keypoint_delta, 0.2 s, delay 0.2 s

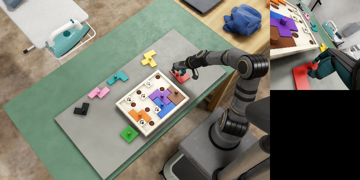R 190 1284 766, -1 100 0, -92 -1 40, 13, tips 12 21 104, 13 56 106, 5 37 62. Base. Camera 1323, -3 89 46, 100 3 0

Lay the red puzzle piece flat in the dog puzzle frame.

R500504500490499505510499496t500505500i501490500m500500500 B500500500
